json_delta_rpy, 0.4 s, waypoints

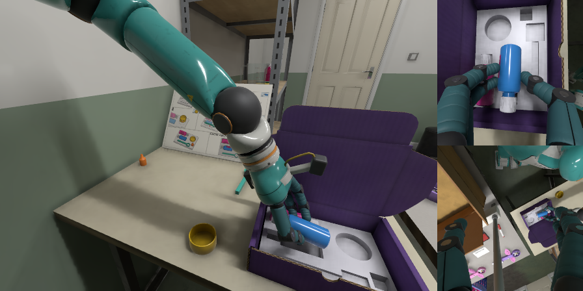R 230 -191 470, 2 19 -98, -1 98 19, 126, tips 0 -75 146, 12 74 147, -12 74 147. L 439 135 62, 30 -41 -86, -91 -38 -14, 28, tips 0 23 145, 12 -22 146, -12 -23 146. Base. Head 46 24. Camera 173 66 323, 64 66 -40, 72 -70 0

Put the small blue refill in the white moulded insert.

{"right": {"position": {"x": -0.1, "y": -0.3, "z": 0.3}, "index": {"index_x": 0.0, "index_y": -0.1, "index_z": 0.0}, "middle": {"middle_x": 0.0, "middle_y": -0.1, "middle_z": 0.0}}, "left": {"position": {"x": -0.8, "y": 2.0, "z": -7.6}, "rotation": {"roll": -2.4, "pitch": -1.1, "yaw": 0.5}, "grip": 0.10, "thumb": {"thumb_x": 0.0, "thumb_y": -9.9, "thumb_z": -3.2}, "index": {"index_x": 0.0, "index_y": 9.0, "index_z": -2.5}, "middle": {"middle_x": 0.0, "middle_y": 7.3, "middle_z": -2.1}}}
